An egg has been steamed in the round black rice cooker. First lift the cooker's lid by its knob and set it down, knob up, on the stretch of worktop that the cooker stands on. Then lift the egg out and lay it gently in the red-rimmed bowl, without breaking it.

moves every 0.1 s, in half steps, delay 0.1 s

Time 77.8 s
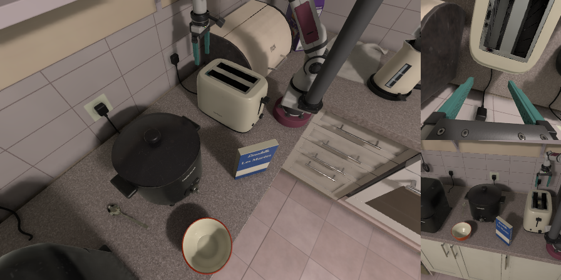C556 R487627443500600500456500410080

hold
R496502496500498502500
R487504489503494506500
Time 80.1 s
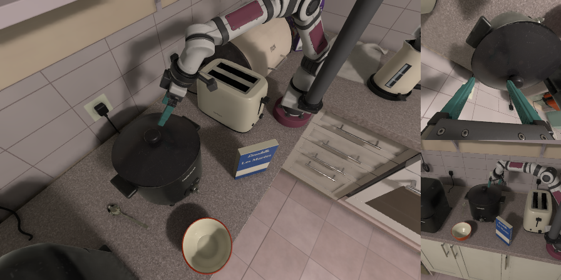C556 R461610346450587500500501400074

R485482421499490510500
R489486445499494508500
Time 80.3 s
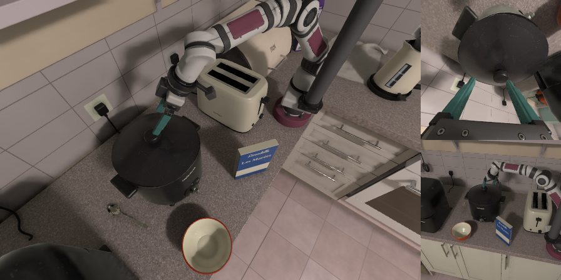C556 R459608337447585498504501400071

R493492468
R497496486
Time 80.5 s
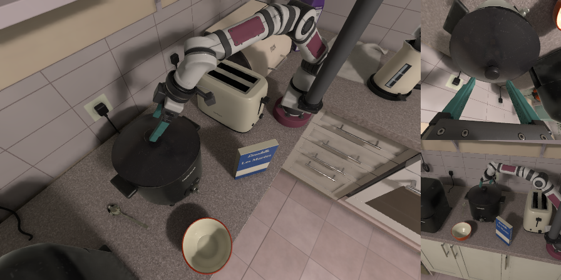C556 R458607332445583497506501400071

hold
hold
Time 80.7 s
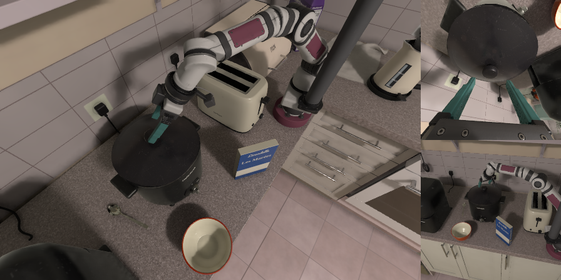C556 R458607331444583497506500400071

R498502500
R494512501
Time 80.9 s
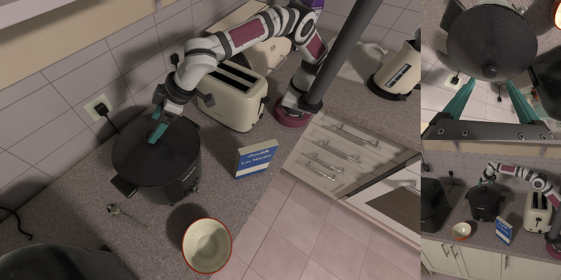C556 R458607331444583497506500400071

R490526501500500500494
R484542501
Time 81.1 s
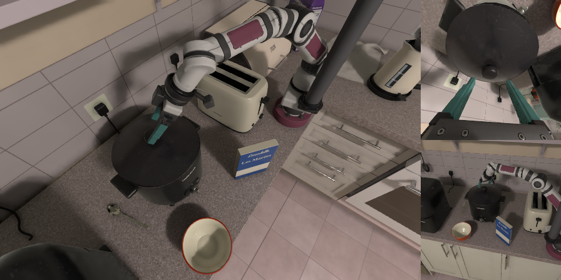C556 R457609331444583497506500400071

R480550502500500500495
R484544501
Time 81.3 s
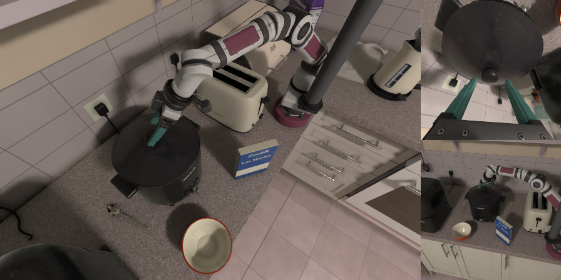C556 R456613331444583497506500400064

R490530501
R494516501
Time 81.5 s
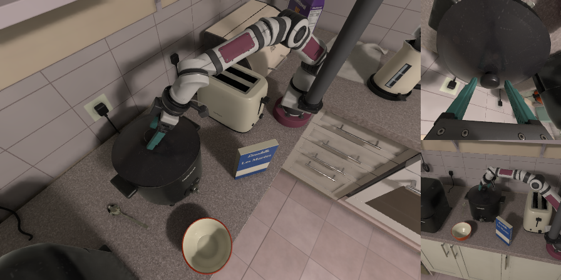C556 R454618331445583497506500400064

hold
hold
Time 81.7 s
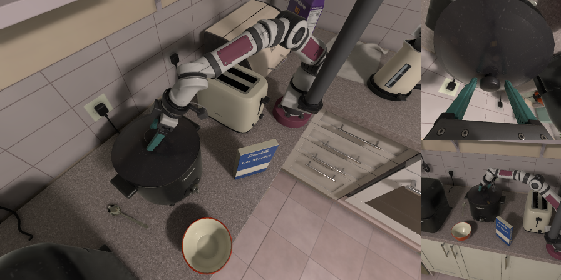C556 R454619332445583497506500400064

R500498498500500500460
R500500498500500500460
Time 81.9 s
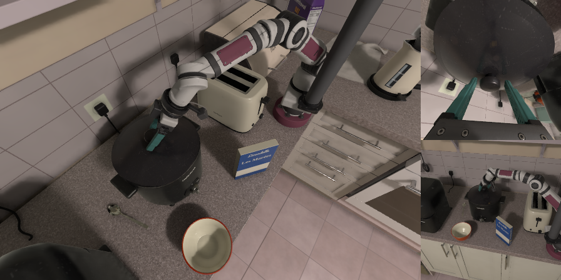C556 R454619332444583497506500400064

R500500500500500500460
R502500500498500500460
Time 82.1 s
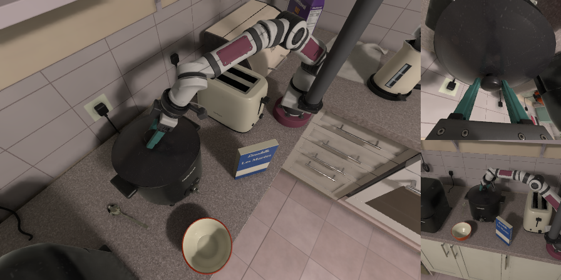C556 R453619332444583497506500400048

R502500498500498500490
R502500498500498500490
